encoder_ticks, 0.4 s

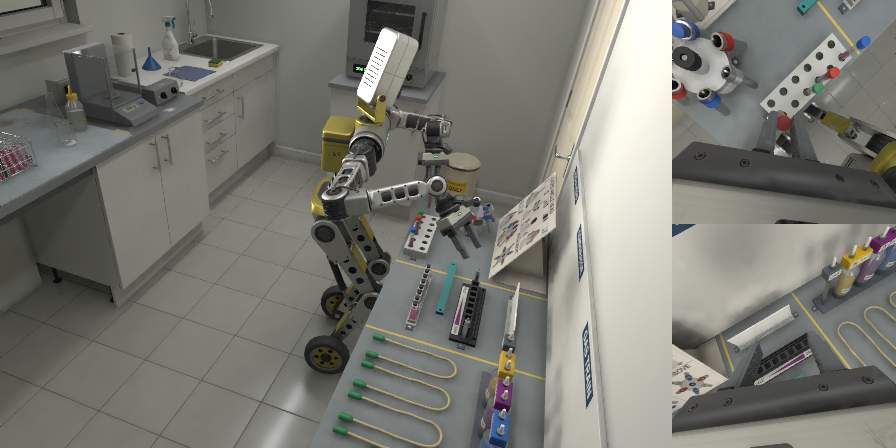R joints 102 100 -86 113 -116 72 44, 419 -547 1050, 61 -35 -71, -50 -87 0, 64. L joints 75 26 -69 131 -103 90 34, 308 -8 961, 13 -35 -93, -92 -40 2, 19. Torso joints 370. Base. Camera 210 -1793 1886, -12 83 -55, 98 19 6
3210,3186,1074,3335,728,2873,2546,64,2904,2343,1259,3535,877,3077,2434,19,370,0,0,2048

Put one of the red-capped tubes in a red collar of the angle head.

3210,3186,1074,3334,728,2873,2546,64,2872,2437,1373,3407,1006,2979,2086,14,370,0,0,2048
